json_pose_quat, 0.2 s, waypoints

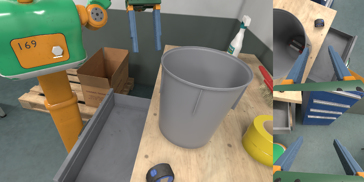R 269 -270 1201, 65 15 -75, 52 -81 29, 80. L 315 233 1212, 44 -12 -89, -27 -96 0, 50. Camera 634 4 1372, -67 42 -61, 52 85 2
{"right": {"position": [0.269, -0.270, 1.201], "rotation": [0.039, 0.882, 0.309, 0.353], "gripper": 0.080}, "left": {"position": [0.315, 0.233, 1.212], "rotation": [0.032, 0.963, -0.132, 0.234], "gripper": 0.050}}

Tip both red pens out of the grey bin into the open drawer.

{"right": {"rotation": [0.040, 0.882, 0.309, 0.353]}, "left": {"position": [0.333, 0.265, 1.212], "rotation": [-0.022, 0.963, -0.096, 0.251]}}
